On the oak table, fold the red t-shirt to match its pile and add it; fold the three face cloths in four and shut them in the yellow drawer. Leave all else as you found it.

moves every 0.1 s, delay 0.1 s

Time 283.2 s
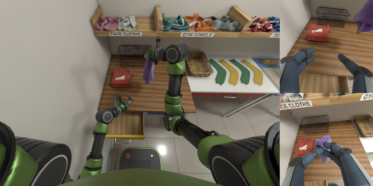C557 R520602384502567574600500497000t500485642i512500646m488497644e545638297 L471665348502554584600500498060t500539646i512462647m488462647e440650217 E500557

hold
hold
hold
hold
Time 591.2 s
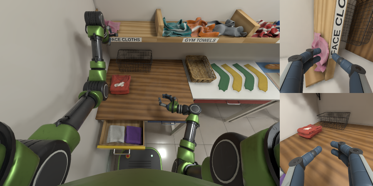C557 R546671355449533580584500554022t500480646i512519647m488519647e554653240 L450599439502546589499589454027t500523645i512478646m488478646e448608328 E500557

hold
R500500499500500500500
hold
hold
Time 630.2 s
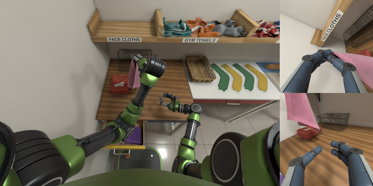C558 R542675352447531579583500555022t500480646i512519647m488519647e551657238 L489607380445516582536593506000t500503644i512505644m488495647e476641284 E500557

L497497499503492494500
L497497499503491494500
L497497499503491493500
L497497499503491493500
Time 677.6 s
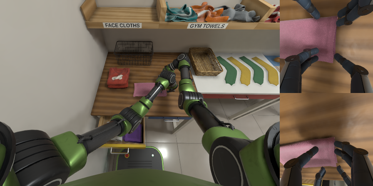C557 R555678397486598485598512486040t500471645i512528646m488528647e567620317 L553678372485596524598518491040t500529645i512472646m488472647e488629295 E500557

R500503498 L500503499
R501505498 L500505499
R501507497 L500507498501500500500
R501508497 L500509498
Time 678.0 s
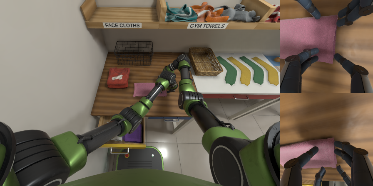C557 R555679397486598485598512486040t500471645i512528646m488528647e567620317 L554679372485596524598518492040t500529645i512472646m488472647e488628295 E500557

R501509497500501500500 L501511498502500501500
R501509497 L501510499
R501509497 L501509499
R500507498 L500507499501499500500
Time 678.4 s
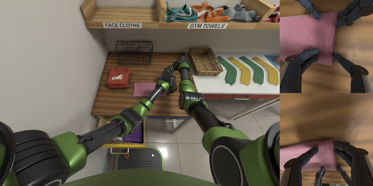C557 R556683396485598485598512485040t500471645i512528646m488528647e568620317 L554683372484595526598519492040t500529645i512472646m488472647e488629294 E500557

R500505498 L499506499
hold
Ri500500501
R499502499500500500500 Lt500502501
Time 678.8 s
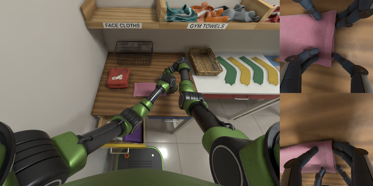C557 R556684397486598486598512485040t500471645i512527646m488528647e568620317 L555684372484595526598518493038t500527645i512472646m488472647e489629294 E500557

Ri500501501 L498503499
Lt500503501
Rt500504500i500498501m500496500 L498503499500500501500t500498501i500504500m500504500
R497502499500500501500i500496501m500495500 L497503499t500496501i500505500m500505500
R496502499500500502500t500504500 L496503499500500502500
R495502499500500503500t500504500m500495500 L494504500500500503500t500495500i500505500m500505500
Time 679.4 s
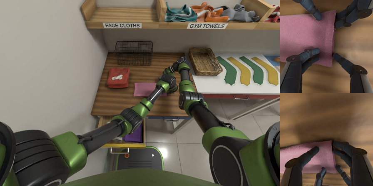C557 R556684397486598486598512485035t500473645i512525646m488525647e568620317 L555684373484595527598518493033t500526646i512475646m488475647e489629294 E500557

R494502498500500504500t500504500i500496500m500495500 L493504500500499504500t500495500i500505500m500505500
R494502498499500504500t500504500i500496500m500495500 L493504500500499505500t500495500i500505500m500505500
R495502498499501505500t500504500m500495500 L493503499500499505500t500495500i500505500m500505500
R495501499500501505500t500504500i500497501m500495500 L493503499500499505500t500496500i500505500m500505500
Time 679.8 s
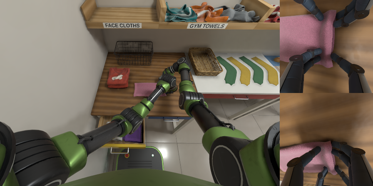C557 R555684397482597486598516485026t500478645i512522646m488519647e568620317 L553684373480594527597522494023t500520645i512481646m488479647e489628294 E500557

R495501499500501506500t500504500i500497501m500495500 L494503499500498505500t500496500i500505500m500505500
R494501498500500506500t500504500i500497501m500495500 L494503499500498506500t500496501i500505500m500505500
R495502498500500507500t500504500i500497501m500495500 L494503499499498506500i500505500m500505500
R495502498500501507500t500504500i500497501m500495500 L494503499499498506500t500497501i500505500m500505500
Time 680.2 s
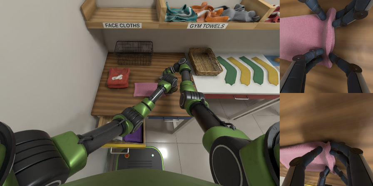C557 R553684397476596487596522484017t500482645i512517646m488514647e569620318 L552684373475593527596527496012t500514645i512486647m488485647e490627295 E500557

R496502499500501507500t500504500i500497501m500495500 L494503499500498506500t500496500i500505500m500505500
R496502499t500504500i500497501m500494500 L495503499500499505500t500496500i500505500m500505500
Rt500505500i500497501m500494500 Lt500495500i500506500m500505500
R497501498t500505500m500494499 Lt500501500i500507499m500506499
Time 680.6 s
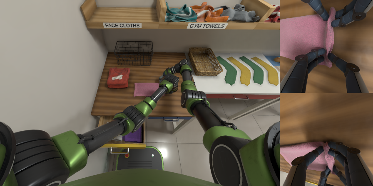C557 R553684397469594487594529483008t500486646i512512645m488510647e570618318 L551684373469591526594533497005t500511645i512489647m488488647e492625296 E500557

Rt500505500i500497501m500493499 Li500508499m500507499
Rt500506500i500497501m500493499 Li500508499m500508499
Rt500501499i500496501m500493499 Li500503499
Ri500496501m500497499 Lt500488495i500511494m500510495
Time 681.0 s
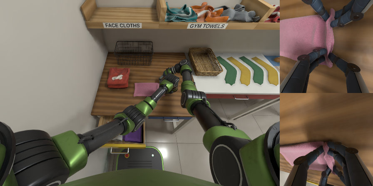C557 R552684397469594487594529483005t500487647i512510646m488508648e570619318 L551684373468591526594534497004t500513645i512492648m488491648e493625296 E500557

Ri500495500m500497498 Lt500477488i500520489m500519490
Ri500495500 Lt500469481i500527485m500525485
Ri500495500 Lt500470482
Ri500495500 Li500525486
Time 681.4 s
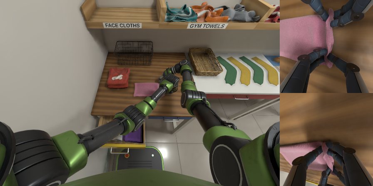C557 R552685397469594487594529483005t500485646i512506647m488507648e570619318 L551685373468591526594534497000t500509643i512494647m488493647e493625296 E500557

Ri500499500 Lt500473484
Rt500515493i500490495m500488495
R498499499t500526486i500482490m500480489 L499501498500500499500
R497492499500500498500t500533480i500476486m500474485 L497494498500501497500
R495482499501500496500m500476486 L495485498501502494500
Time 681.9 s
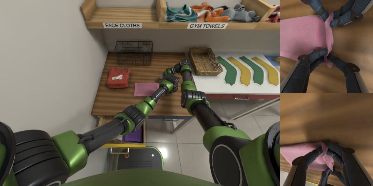C557 R552685397469594487594529483001t500486645i512505646m488505647e570619318 L551684373468591526594534497000t500509643i512494647m488493646e493625296 E500557

R491475499502500494500t500530482 L491478497502503492500
R488472498503500493500 L489474497502504491500
R485472498503500492500 L485474496502504491500
R482474499502500492500 L483475497502504491500
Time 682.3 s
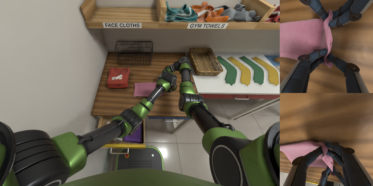C557 R550678396475596488596523484000t500488645i512504646m488504646e567623314 L549678372477593529596526495000t500509643i512495647m488493646e487630292 E500557

R479476499502500493500 L480477497502504491500
R475477499502500493500 L477478498501504491500
R473478499502500493500 L474480498501504491500
R470480498502499493500t500529483 L471482497501503491500
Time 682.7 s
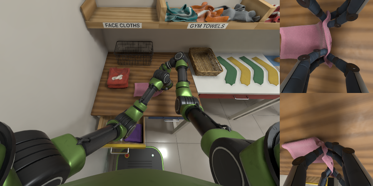C557 R544670396484598491598515485000t500488644i512504646m488504646e563626312 L543670372488594532598515491000t500509643i512495647m488494646e480636290 E500557

R468483498502499493500 L470484497502503491500
R467485498503500492500 L468486497502503491500
R466488499503500492500 L467489497502504491500
R465490499503500493500 L466492497502504491500
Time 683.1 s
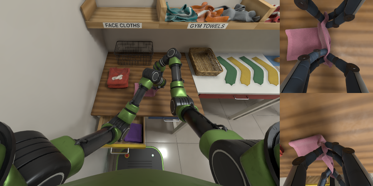C557 R531666393492599493599506485000t500488644i512504646m488504646e552628309 L530666369500594534599504487000t500509643i512495647m488494646e468643284 E500557

R464493499502500493500 L466494498502504491500
R464495499502500493500 L466497498502504491500
R465499499503500493500 L467500497502504491500
R466502498503499493500 L467503497502503491500
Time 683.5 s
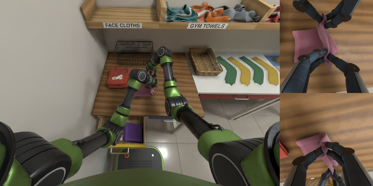C557 R520664393501600495599498485000t500488644i512504646m488504646e545628309 L518664369512592536598494482000t500509643i512495647m488494646e459647280 E500557

R468505498503499493500 L469506497502503491500
R469507499503500493500 L470509498501504491500
R471510499503500493500 L472512498501504491500m500522488
R473513499503500493500 L474514498502504491500
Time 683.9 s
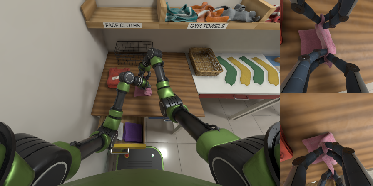C557 R509666393510599498598490486000t500488644i512504646m488504646e538627308 L508666369524589538596484478000t500509643i512495647m488494646e452650275 E500557

R476515499503500492500 L477516497502503491500
R479517499503500492500 L480518497502504491500
R482519499503500493500 L484520498502504491500
R485521499503499493500 L487523498502504491500
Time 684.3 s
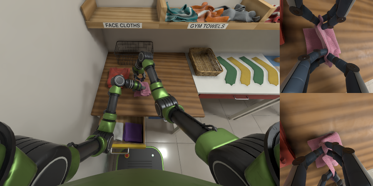C557 R501671392520598500597481486000t500489644i512504646m488504646e532626308 L499671369535585538593474473000t500509643i512495647m488494646e447652270 E500557

R490522500503499493500 L491524498502504490500
R493522500503500493500 L494523498502503491500
R496515500 L496516498501502494500
hold
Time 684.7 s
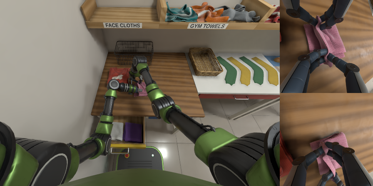C557 R497679392528596503595473486000t500489644i512504646m488504646e528626307 L496679369546580538588464468000t500509643i512494647m488495646e445653268 E500557

L500503498500501499500
hold
hold
hold
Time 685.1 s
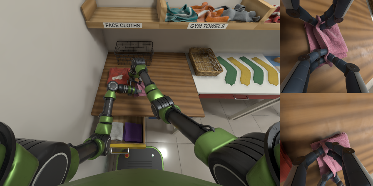C557 R496681392530595504595471485000t500489644i512504646m488505646e528626307 L495681369549578538587462468000t500509643i512495647m488495646e445653267 E500557

hold
R501498500 L501498498
R503495500 L502496498
R504492500 L502494498
R505491500 L502494498
R506491500 L502494498
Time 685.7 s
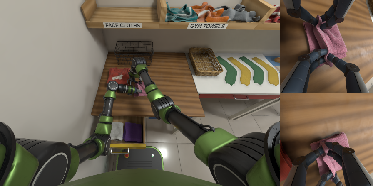C557 R497680392530595504595471485000t500489644i512504646m488504646e528626307 L496680369549578538587462468000t500509643i512495647m488495646e445653267 E500557

R506492500 L502495498
R505494500 L502496498
R504497500
R504501499 L501501498
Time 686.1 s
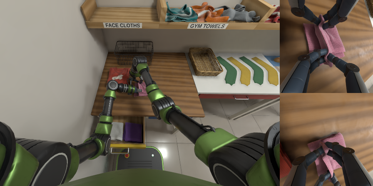C557 R499677392530595504595471485000t500489644i512504646m488504646e529627306 L496678369549578538587462467000t500509643i512495646m488495646e445653268 E500557

R503503499 L501504498
R503506498 L501506497
R502508498 L501507497
R502508497 L501507497
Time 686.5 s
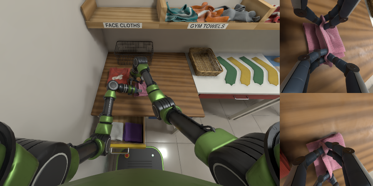C557 R500679392530595504595471485000t500489644i512504646m488504646e530627306 L496679369549578538587462467000t500509643i512495646m488495646e445653267 E500557

R501507498 L501506498
R501505498
hold
hold
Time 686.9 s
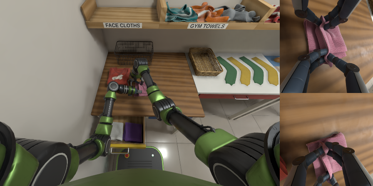C557 R500681392530595504595471485000t500489644i512504646m488504646e530628305 L496681368549578538586462467000t500509643i512495646m488495646e445653267 E500557

hold
R501499500i500477487m500477487 Lt500474485i500523487
Rt500518490i500487492m500487492 Lt500484491i500514492m500512493
R500498500t500500498i500506498m500506498 L500498499t500503499i500495498m500494499
Rt500486501i500520500m500520500 Lt500517502i500481500m500481501
R498498499t500482502i500522500m500522500 L498497499t500520502i500479500m500479501
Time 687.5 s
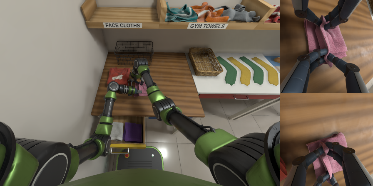C557 R500681392530595504595471485000t500489643i512506646m488506646e530628305 L496682368549578538587462467000t500509643i512494646m488493646e445653267 E500557

R497497499t500481503i500521501m500520501 L497497499t500519503i500480501m500481501
R495495499i500509501m500509501 L495496499t500508501i500491500m500492500
R494494499t500498501i500502501m500502501 L493495499t500501500i500498500m500498500
R492493499t500502500i500498500 L491494499m500501500
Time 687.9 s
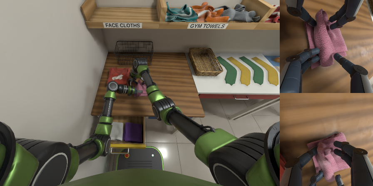C557 R499680392530595504595471485040t500471646i512528646m488527646e529628305 L495681368549578538586462467039t500529646i512473646m488473646e444653267 E500557

R491493499m500498500 L489494499
R490491499 L488493499
R490490499 L487492498
R490487499 L487489496
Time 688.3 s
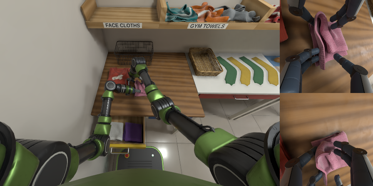C557 R496678392530595504595471485037t500472646i512527646m488526647e528626306 L491679368549578538586462467037t500527645i512474646m488474646e444653267 E500557

R491485499 L486487495
R492482499 L487483495
R493480499 L489481494
R495480499 L491480495
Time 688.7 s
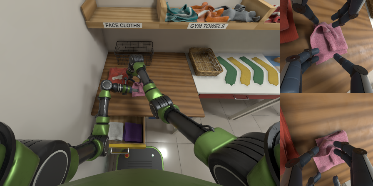C557 R493674392530595504595471485037t500472646i512527646m488526647e526625307 L487675367549578538586462467036t500527645i512474646m488474646e443653266 E500557

R497481499 L494481495
R499485499 L496484496
R500489499 L497489497
L498493498
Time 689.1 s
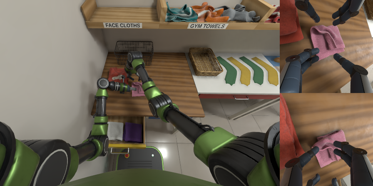C557 R491667392530595504595471485037t500472646i512527646m488526647e525623308 L484668365549578538586462467036t500527645i512474646m488474646e442653266 E500557

hold
hold
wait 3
R502499499 L501500499
L502500499
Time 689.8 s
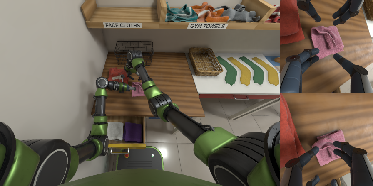C557 R491666392530595504595471485037t500472646i512527646m488526647e525623308 L483667365549578538586462467036t500527645i512474646m488474646e442653266 E500557

R502499499
hold
hold
R505498499500499502500t500497500i500503500m500504500 L501498500500499501500
R509496499500499504500 L502498500499498502500
